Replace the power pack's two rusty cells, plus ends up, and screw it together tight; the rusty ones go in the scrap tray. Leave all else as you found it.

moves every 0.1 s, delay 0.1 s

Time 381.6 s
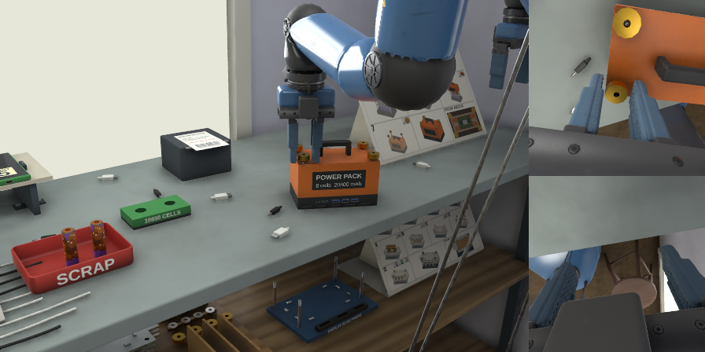C521 R635561546500600500579500561094e631527470 L518582480500600500600500508022e542528403

hold
L501500500500504500500
L501500500500525500500
L501500500500547500500
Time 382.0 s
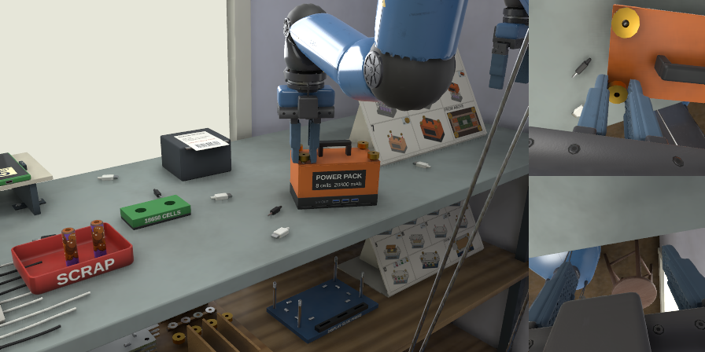C521 R635561546500600500579500561094e631527470 L518582479500600500600500491021e542527403

L501500500500556500500
L501500500500558500500
L501500500500559500500
L501500500500558500500
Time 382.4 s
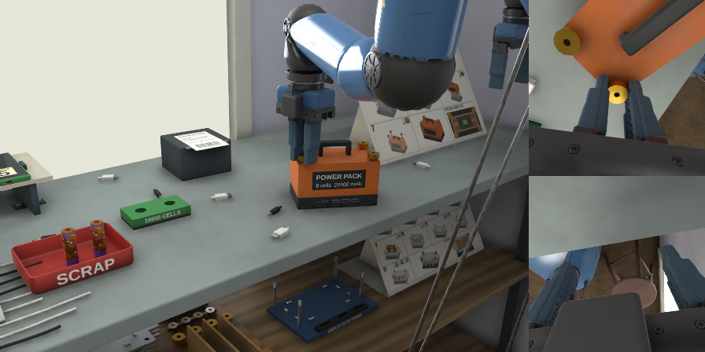C521 R635561546500600500579500561094e631527470 L518582480500600500557500418021e542528403

L501500500500558500500
L501500500500559500500
L501500500500559499500
L501500499500558499500
